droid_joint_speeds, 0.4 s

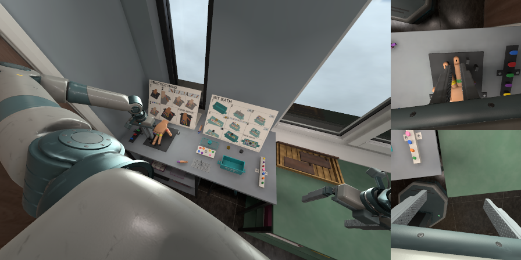R joints 61 64 -74 130 -107 90 -116, 445 -320 244, 1 0 -100, 0 -100 0, 128. L joints 47 92 -86 116 71 -54 -129, 340 557 137, 1 -1 -100, -35 94 -1, 19. Torso joints 897. Base. Head 35 52. Camera 115 44 815, 50 35 -79, 58 -82 0

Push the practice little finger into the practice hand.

[0.00, -0.01, 0.00, -0.01, 0.00, 0.00, 0.00, 0.00, 0.00, -0.01, 0.00, -0.01, 0.01, 0.00, -0.01, 0.85, 0.000, 0.018, 0.056, -0.186, 0.00, 0.00]
